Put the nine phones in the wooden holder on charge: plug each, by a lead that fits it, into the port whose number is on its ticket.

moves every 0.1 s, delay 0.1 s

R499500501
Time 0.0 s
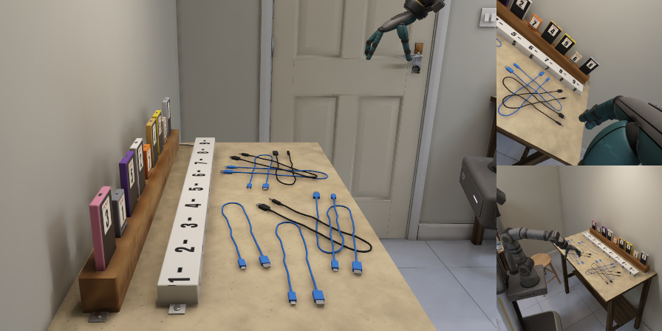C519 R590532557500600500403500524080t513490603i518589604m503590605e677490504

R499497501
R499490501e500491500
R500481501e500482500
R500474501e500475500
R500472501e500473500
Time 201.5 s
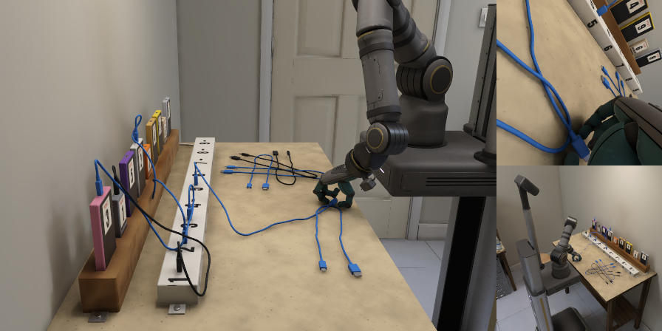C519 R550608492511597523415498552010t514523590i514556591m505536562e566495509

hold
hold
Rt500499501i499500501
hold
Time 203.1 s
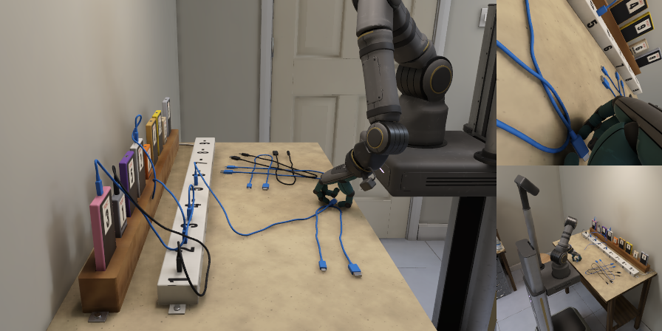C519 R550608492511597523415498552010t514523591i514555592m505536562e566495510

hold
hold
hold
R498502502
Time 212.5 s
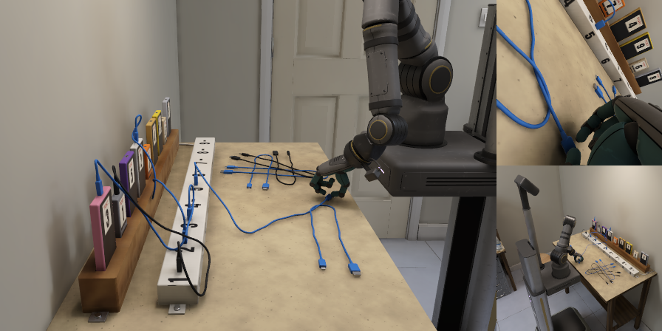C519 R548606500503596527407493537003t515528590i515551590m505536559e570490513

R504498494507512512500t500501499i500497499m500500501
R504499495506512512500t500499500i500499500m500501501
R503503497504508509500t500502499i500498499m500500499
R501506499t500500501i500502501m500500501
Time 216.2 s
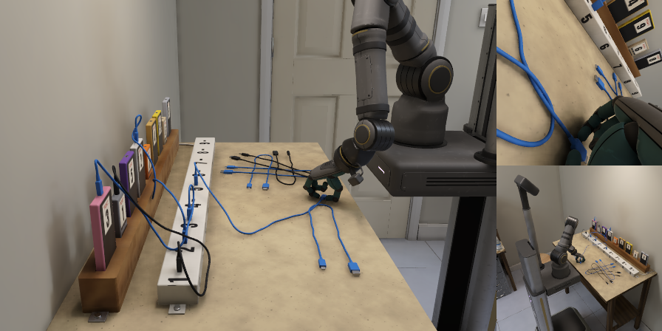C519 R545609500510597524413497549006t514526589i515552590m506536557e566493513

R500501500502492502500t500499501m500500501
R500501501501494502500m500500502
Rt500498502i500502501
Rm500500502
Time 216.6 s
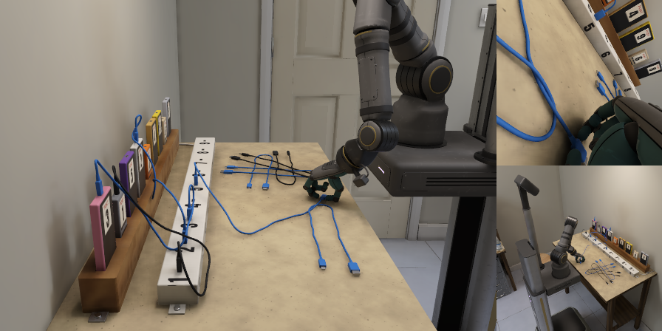C519 R545608500506596526410494543006t515526589i515554590m506536559e567493512

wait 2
Rt500500501i500497500m500500501
Rt500502500i500495499m500501500
Rt500505499i501493498m500500498
R499501501t500506499i501494498m500500497
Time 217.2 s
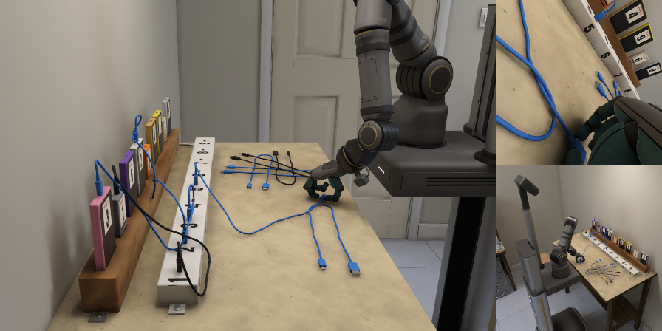C519 R545608500506596526410494542004t515527589i515551590m506537560e567493512

Ri501495498
Rt501505499m500500497
Ri501495498
Rt501506498i501494498m500500497
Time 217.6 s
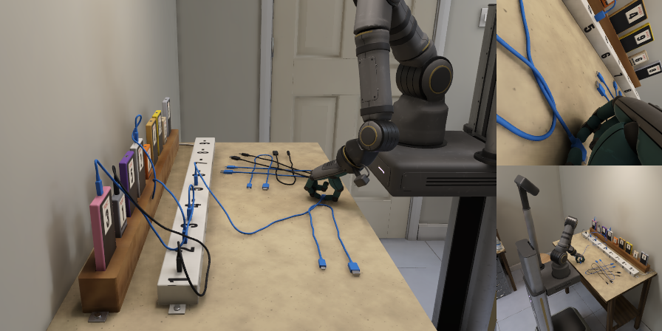C519 R544608500506596526410494542002t514528589i516550590m506536556e567493512

hold
Rm500501498
Rt501507498i501493497
R499493501500501500500t502509496i502491496m500501499
R498482501500501501500
R491466501497506508500t501508497i501492496
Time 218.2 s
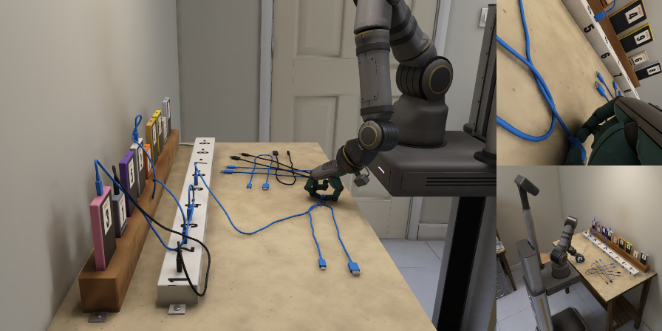C519 R544608500506596526410494542002t515529589i516549591m506538553e567493513

R482455500493513517500t500505499i499495498m500500499
R470453499489518524500t500504499i499496498
R459458498487520527500t500505498i500495498
R451463497486520528500t501506497i501494497
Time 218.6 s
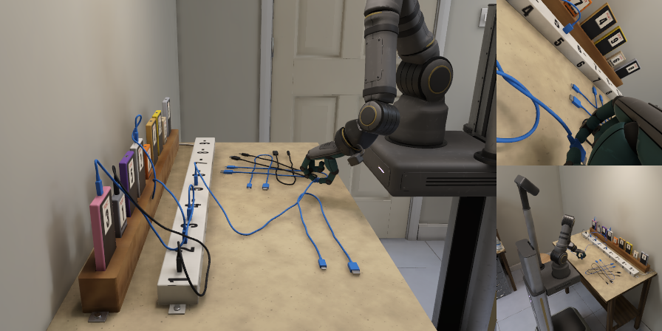C519 R539595499494598520417484553002t515528590i515549592m506538552e576486517

R447467496486520529500t501508496i501493496
R446469496485519529500t501509496i501492495
R445470495484518529500t501510495i502491495
R445471496483517529500
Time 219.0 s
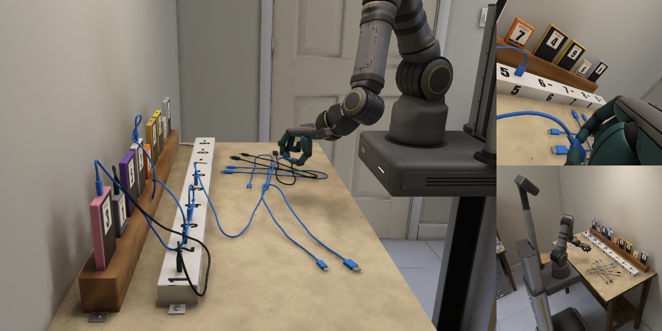C519 R521584497465594508440471574002t515529590i515549592m506538552e576485518

R445471496482516529500
R446471496481515530500i502490494
R446471495481514530500
R445471495480514529500
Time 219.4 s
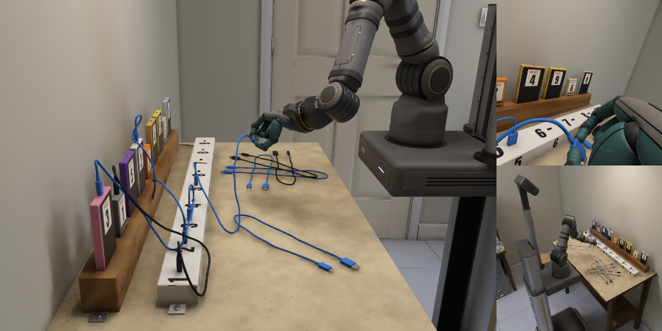C519 R502573495438578499465473590002t515529590i516549592m506538552e572488516

R445472495480513529500
R445472495479512530500
R446473495480511530500
R458479496484508524500
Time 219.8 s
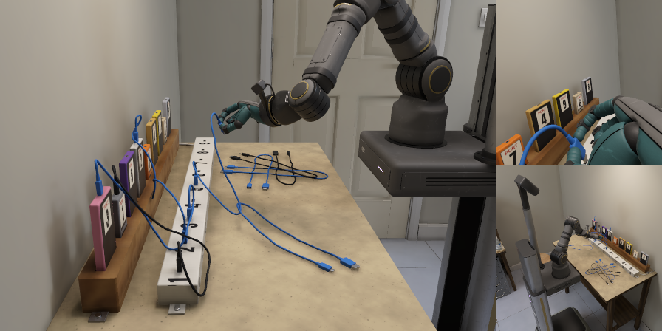C519 R483563493415553496488487598002t515529590i518549592m506538552e566493514

R475488498
hold
Rt502508496i499492495
Rt502505498i498495497
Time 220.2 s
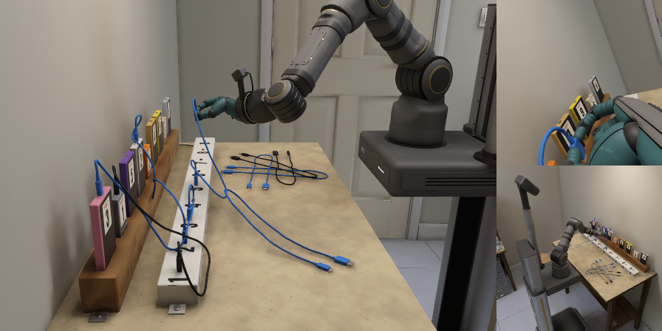C519 R472557491406534496496500600002t515529590i518549592m506538552e562498512

Rt502504498i499496497
Ri500496498
R500499501 B500501500
B503508500
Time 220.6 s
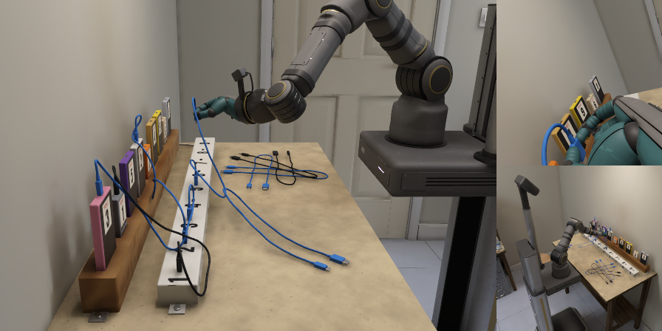C519 R472557491406533496496500600002t516529590i516549591m506538552e562498512

B508522500
B514536499
B518546499
B519550499
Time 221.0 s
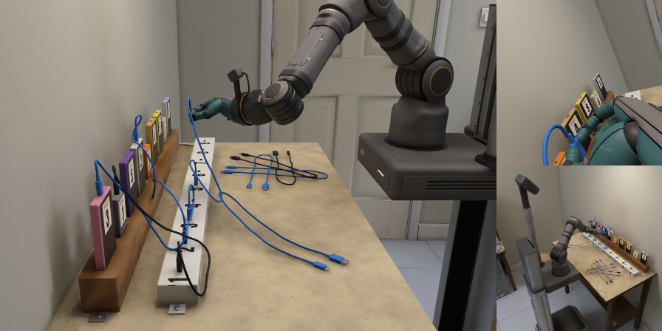C519 R469557483406533496496500600002t516529590i516549591m506538552e559498503

B518548500
B515540500
Rt499505498 B511528500
B505513499
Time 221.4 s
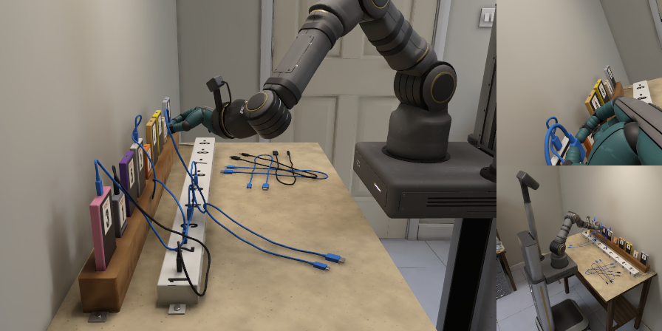C519 R462557462406533496496500600002t516529590i516549591m506538552e553498483

hold
hold
hold
hold
